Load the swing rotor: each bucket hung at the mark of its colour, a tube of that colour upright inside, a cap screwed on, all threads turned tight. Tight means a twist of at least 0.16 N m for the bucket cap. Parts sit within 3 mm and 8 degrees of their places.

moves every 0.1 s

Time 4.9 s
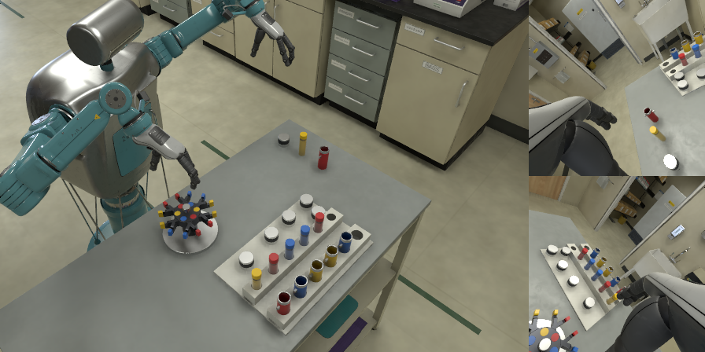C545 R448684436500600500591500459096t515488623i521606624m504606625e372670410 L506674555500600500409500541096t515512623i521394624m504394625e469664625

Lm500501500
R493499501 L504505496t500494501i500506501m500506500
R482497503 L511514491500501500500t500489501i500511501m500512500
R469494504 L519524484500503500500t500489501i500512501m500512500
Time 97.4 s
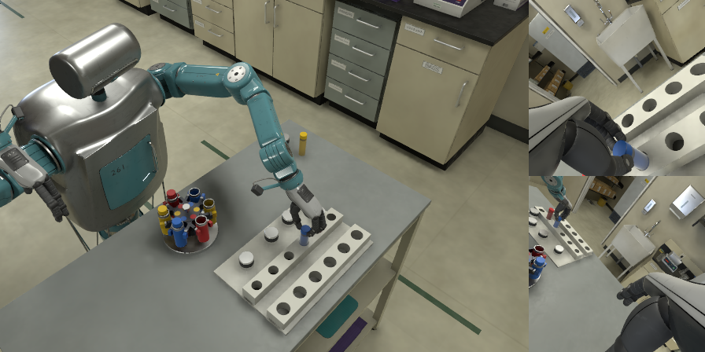C545 R385675405500600500582500443096t515488623i521606624m504606625e326674381 L529730432500600500417500556017t515469623i521437625m504437625e486672516

L500496500t503475491m500508497
L500486500i499517494
L500474500t503477491
L500461500t503479492i499516494m501507497e493482500
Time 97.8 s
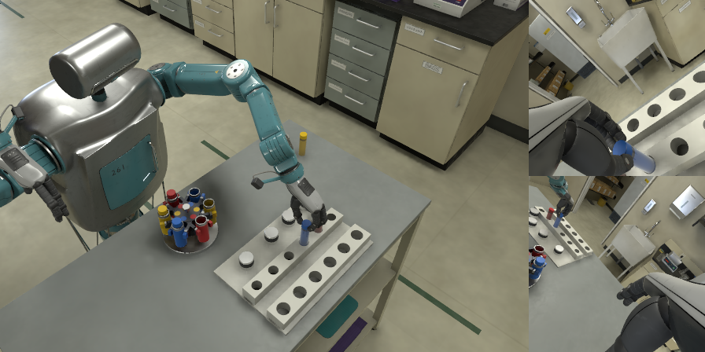C545 R386675405500600500582500443096t515488623i521606624m504606625e326674381 L529722432500600500417500556016t515468624i521437625m503437625e486670516

L497456502t502480493i499515495
L480465508t502481493i499514495
L462480515t502482494m500506498
L453488519i499513496
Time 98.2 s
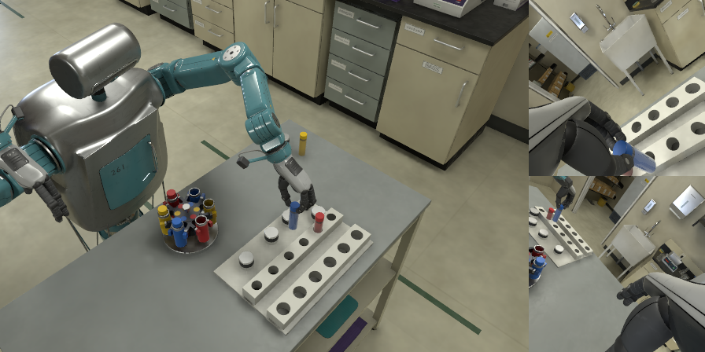C545 R386675405500600500583500443096t515488623i521606624m504606625e326674381 L519709436501600499417501556017t515469624i521437625m504437625e484660521

L451490519e496475525
L450491519e492474522
L450491520t502483495
L450491520
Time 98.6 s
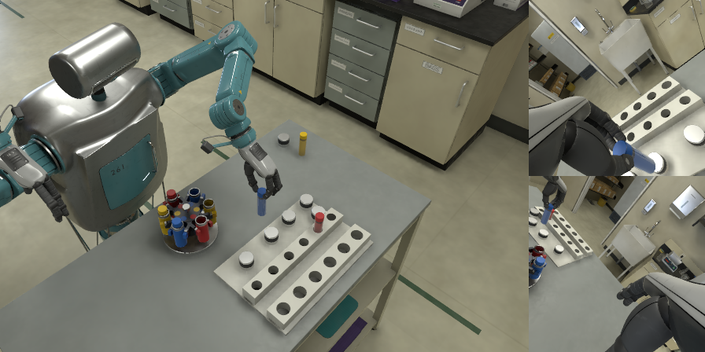C545 R385675405500600500582500443096t515488623i521606624m504606625e326674381 L497705444501600499417501556017t515469624i521437625m504437625e482650531

L450491520
L449492520i500512496m501505498e488481511
L449492519t501484495e485480509
L450493519e484481506
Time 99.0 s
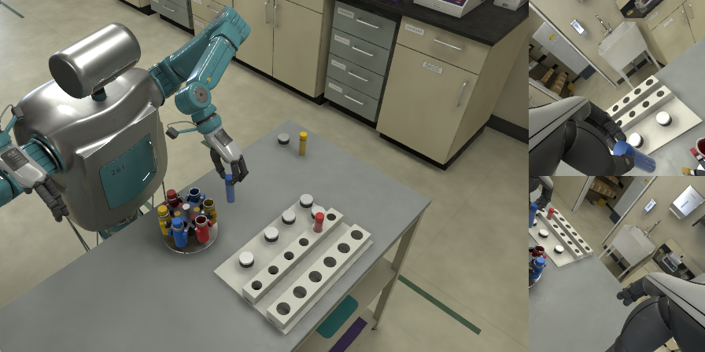C545 R385675405500600500582500443096t515488623i521606624m504606625e326674381 L476702453501600499417501556017t515469624i521437625m504437625e477642536

L450495519i499511496e485483504
L452496519t501485495e490490501
L456497517e494495497
L466502513t501484495
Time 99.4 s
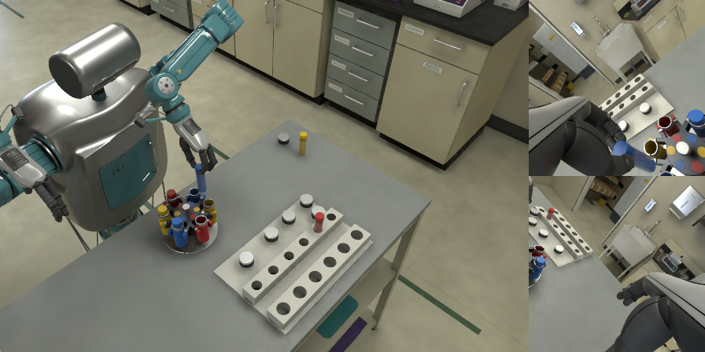C545 R386675405500600500582500443096t515488623i521606624m504606625e326674381 L457700460501600499417501556017t515469624i521437625m504437625e472637537

L475505509501500501500t502483494i500512496
L486504505t502482494
hold
Lt502482494m500506498
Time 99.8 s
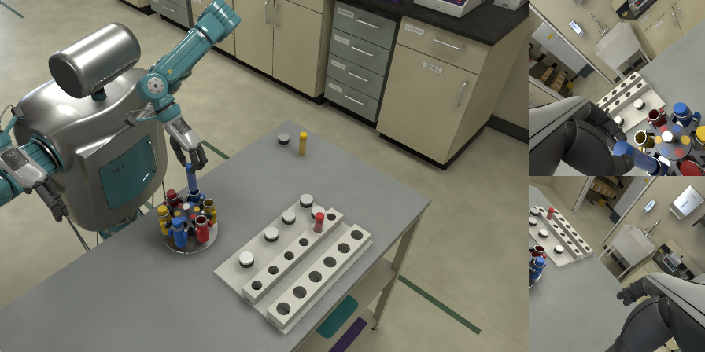C545 R386675405500600500582500443096t515488623i521606624m504606625e325674381 L452701462500600500417500555017t515469624i522437625m504437625e470636536

hold
L500500500
L500502501
L501505501500500499500
L501508500
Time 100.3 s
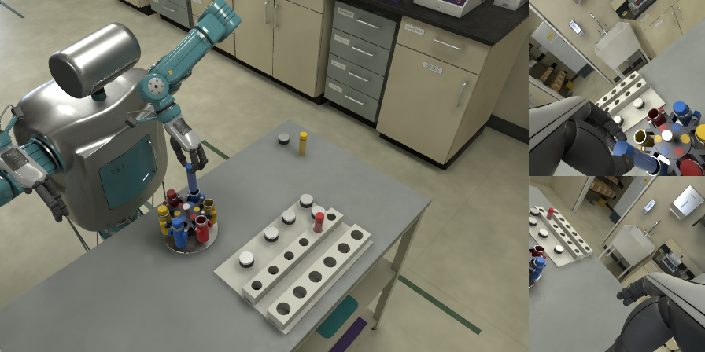C545 R386675405500600500582500443096t515488623i521606624m504606625e325674381 L452702462500600500417500556017t515469624i522437625m504437625e471636536

L500512500
L500521500
L500530500
L500535500
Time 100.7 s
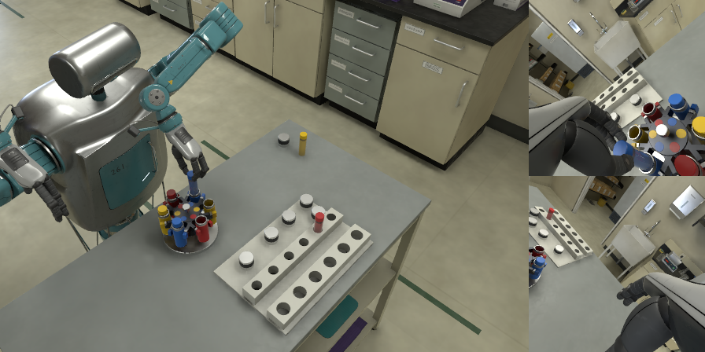C545 R385675405500600500582500443096t515488623i521606624m504606625e325674381 L452711462501600500417501555017t515469624i522437625m504437625e472638532

L500534500e503509484
L499525500
L500516500
L500508500
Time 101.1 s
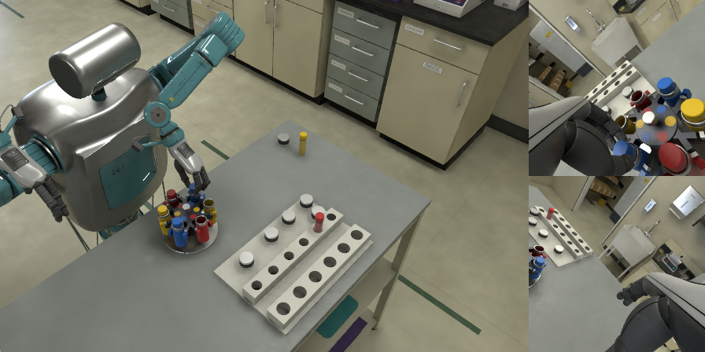C545 R385675405500600500582500443096t515488623i521606624m504606625e326674381 L452722462501600500417501555017t515469624i522437625m504437625e473642526

L500504500
hold
hold
hold
Lt501491498i499506499m500503499
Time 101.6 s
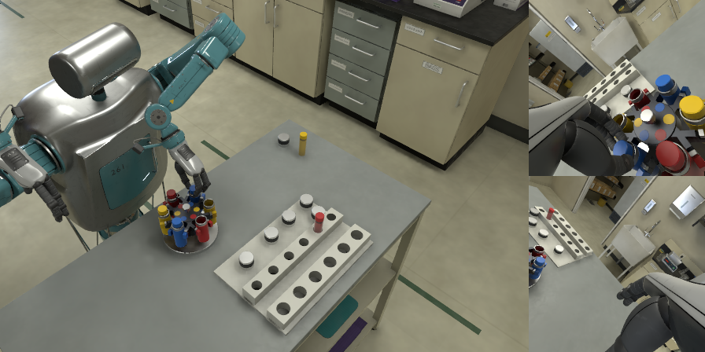C545 R386675405500600500582500443096t515488623i521606624m504606625e325674381 L452723462501600500417501555017t515469624i522437625m504437625e473642526

L500499500t500499500i500501500m500501500
Lt500501500i500499500m500499500
Lt500501500i500499500m500498500
Lt500501500i500498500m500497500
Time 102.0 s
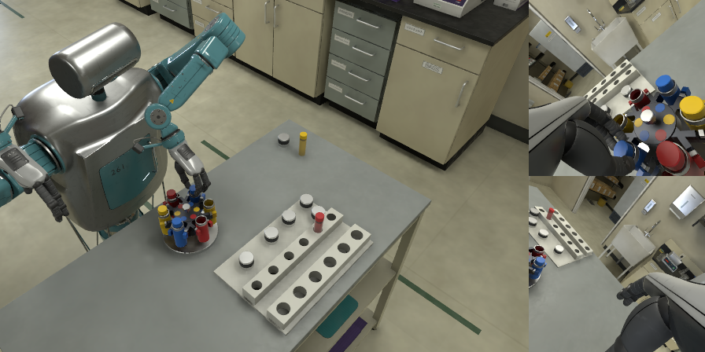C545 R386675405500600500582500443096t515488623i521606624m504606625e325674381 L452723462501600500417501556021t515471624i522435625m504436625e473642526

Lt500502500i500497500m500497500
Lt500506500i500493500m500494500
Lt500506500i500495500
Li499497500m500496500
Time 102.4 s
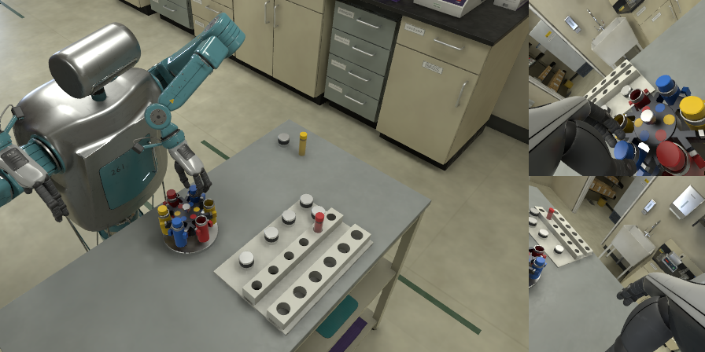C545 R385675405500600500582500443096t515488623i521606624m504606625e325674381 L452723462501600500417501555031t515476624i522429626m504430625e473642526

hold
hold
hold
L501494500
L502483500
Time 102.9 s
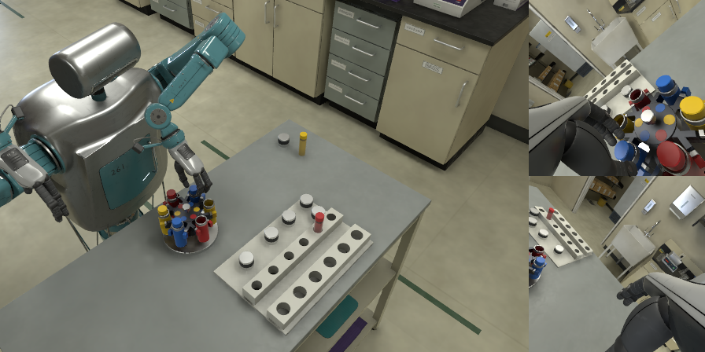C545 R386675405500600500582500443096t515488623i521606624m504606625e325674381 L452722462501600500417501556034t515478624i521429625m504428625e473642526

L512479498
L529483494
L543490491e514508520
L549496489e515512517
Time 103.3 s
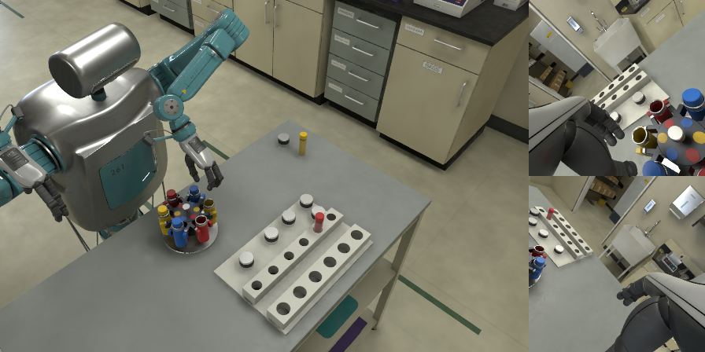C545 R386675405500600500583500443096t515488623i521606624m504606625e325674381 L463715460501600500417501556034t515478624i521429625m504428625e477643534

L550500489500500500500e514514512
L550502489e514515510
L550504490e513516506
L549505490e511515503
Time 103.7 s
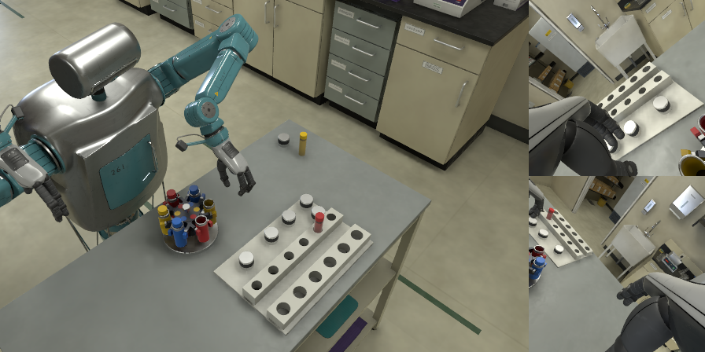C545 R385675405500600500582500443096t515488623i521606624m504606625e325674381 L484716455500600500417500556034t515478624i521429625m504428625e483649538

L549506489e510516500
L549507489e509515499
L549507489
L549507490
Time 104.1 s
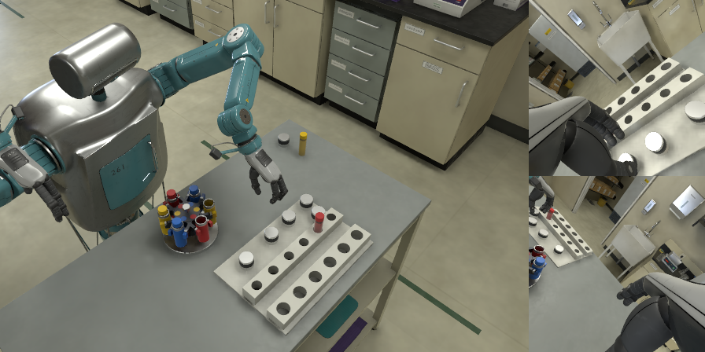C545 R386675405500600500582500443096t515488623i521606624m504606625e326674381 L506718451500600500417500556034t515478624i521429625m504428625e487656537

L549508489
L549508489499500500500
L547508489e504518483
L544508490e502516480
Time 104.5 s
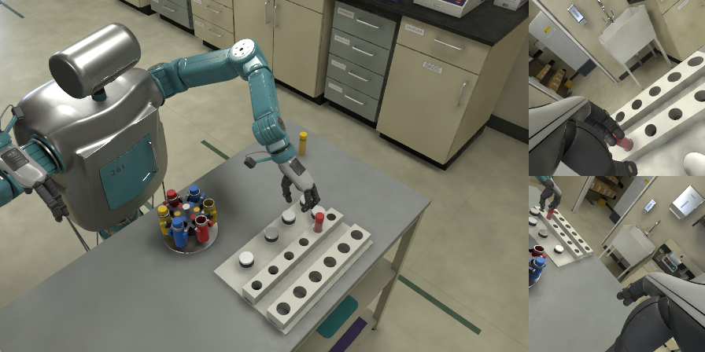C545 R386675405500600500582500443096t515488623i521606624m504606625e326674381 L527722447499600500417499556034t515478624i521429625m504428625e490664532

L537507491
L529506493
L518504495
L508501497
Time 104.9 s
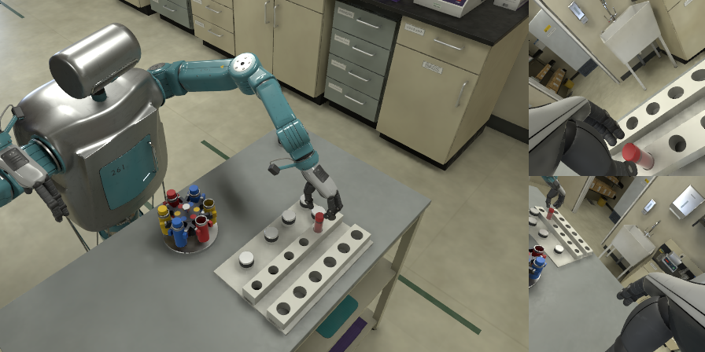C545 R386675405500600500582500443096t515488623i521606624m504606625e326674381 L539725444499600500417500556034t515478624i521429625m504428625e490671525

hold
hold
hold
L499507500
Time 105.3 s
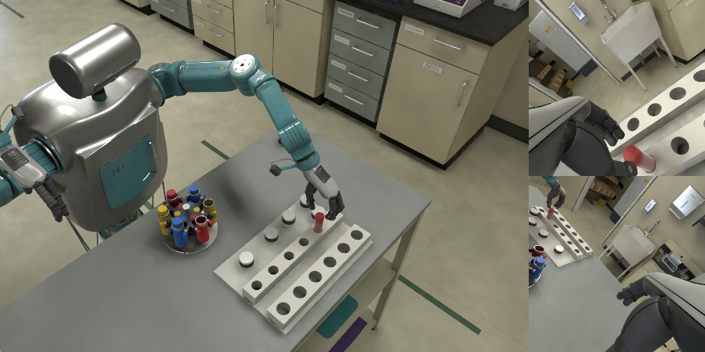C545 R386675405500600500583500443096t515488623i521606624m504606625e326674381 L540725444500600500417500556034t515478624i521429625m504428625e490671524

L499514499t500496500i500503500m500503500
L499515499t500494500i500505500m500509500
L499510500i500505500m500505500
L500505500t500495500i500506500m500505500
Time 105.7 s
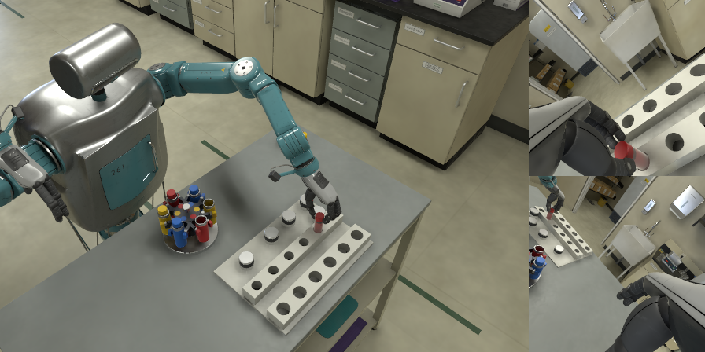C545 R386675405500600500582500443096t515488623i521606624m504606625e326674381 L540730444500600500417500556024t515473624i521433626m504435625e490673524

Lt500496500i500505500m500504500
Lt500496500i500504500
Lt501491498i500506498m500502499
Lt502481494i499512496m500505498
